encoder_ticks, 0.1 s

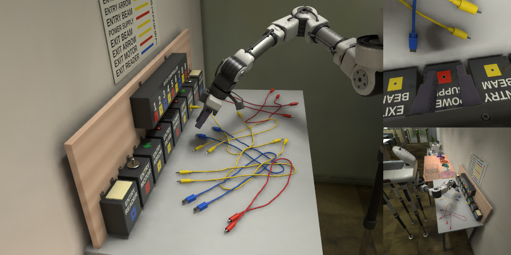R joints 61 107 -97 121 72 -57 63, 775 4 93, 54 6 -84, -12 99 0, 28. Torso joints 632. Base. Camera 516 1052 643, 24 -85 -47, -97 -23 -8
2744,3269,944,3424,2865,1401,2759,28,632,0,0,2048

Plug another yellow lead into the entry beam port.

2667,3265,943,3441,2831,1373,2830,28,633,0,0,2048
